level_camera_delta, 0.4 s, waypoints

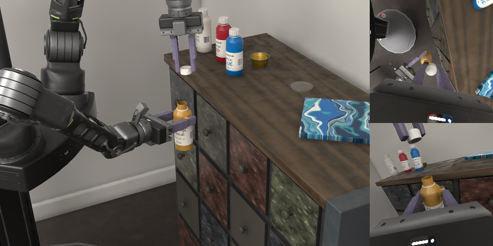R -36 792 1447, 72 13 69, 69 0 -72, 50. L -25 648 1469, 6 99 -9, 99 -7 -12, 31. Camera 772, -2 49 87, 100 4 0

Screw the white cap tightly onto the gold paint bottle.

R500500500500501500495 L486541475505448507494
